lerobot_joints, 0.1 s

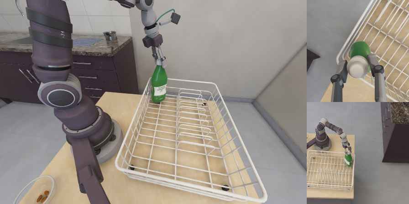R joints 6 16 22 89 19 55 -2, 321 38 226, 34 0 -94, -2 -100 -1, 33. Camera 50 -274 392, 44 58 -68, 80 -61 0
{"j1.pos": 6.2, "j2.pos": 16.1, "j3.pos": 22.5, "j4.pos": 89.3, "j5.pos": 19.3, "j6.pos": 54.7, "j7.pos": -2.2, "grip.pos": 36}

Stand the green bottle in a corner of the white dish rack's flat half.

{"j1.pos": 6.3, "j2.pos": 16.0, "j3.pos": 22.5, "j4.pos": 89.5, "j5.pos": 19.2, "j6.pos": 54.6, "j7.pos": -2.2, "grip.pos": 56}
